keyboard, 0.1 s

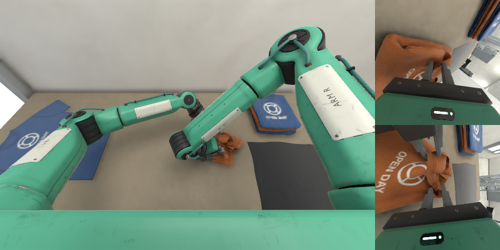R 127 555 294, 68 68 26, 71 -71 0, 22. L 133 558 390, 68 67 -30, 71 -71 0, 22. Base. Head 0 52. Camera 1407, 0 79 61, 100 0 0

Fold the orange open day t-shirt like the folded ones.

R> x9 L> d1 x8
